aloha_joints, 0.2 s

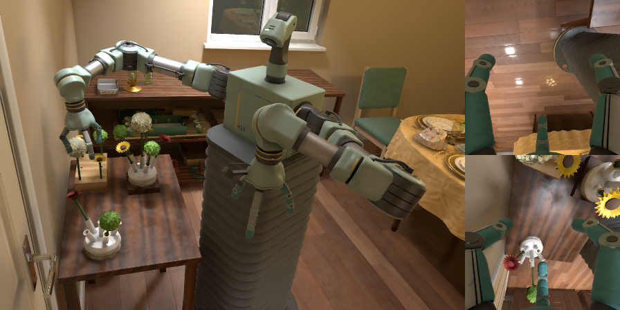R joints 105 58 -110 88 -110 106 33, 489 -397 269, -11 4 -99, -77 62 11, 97, tips 0 -57 147, 49 28 146, -49 28 147. L joints 102 62 -77 129 -118 131 -67, 354 281 378, 0 0 -100, 0 -100 0, 142, tips 0 82 147, 71 -41 147, -71 -41 147. Torso joints 442. Base. Camera 930 727 940, -62 -60 -50, -73 67 10
[1.788, 1.074, -1.347, 2.248, -2.059, 2.293, -1.175, 1.00, 0.000, 0.082, 0.147, 0.071, -0.041, 0.147, -0.071, -0.041, 0.147, 1.839, 1.009, -1.927, 1.538, -1.925, 1.851, 0.576, 0.69, 0.000, -0.057, 0.147, 0.049, 0.028, 0.146, -0.049, 0.028, 0.147, 0.442, 0.000, 0.000, 0.000]

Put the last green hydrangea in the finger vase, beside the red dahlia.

[1.788, 1.073, -1.348, 2.248, -2.059, 2.293, -1.176, 1.00, 0.000, 0.082, 0.147, 0.071, -0.041, 0.147, -0.071, -0.041, 0.147, 1.946, 1.113, -2.021, 1.547, -1.957, 1.955, 0.202, 0.69, 0.000, -0.057, 0.147, 0.049, 0.028, 0.146, -0.049, 0.028, 0.146, 0.442, 0.000, 0.000, 0.000]
